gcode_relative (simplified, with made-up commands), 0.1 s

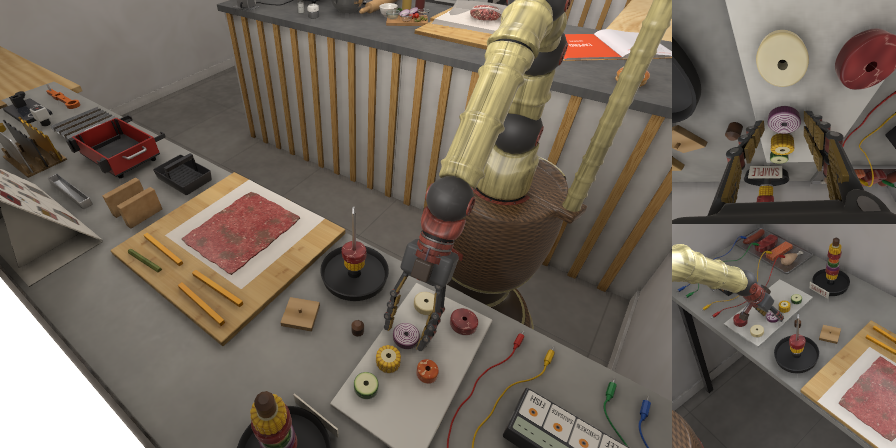R 647 202 38, 45 16 -88, -32 95 0, 64. Base. Camera 1024 493 759, -43 -59 -68, -78 62 -4

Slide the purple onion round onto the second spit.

G91 G1 X0.0 Y0.0 Z0.0 A0.0 B0.0 C0.0 S47.4
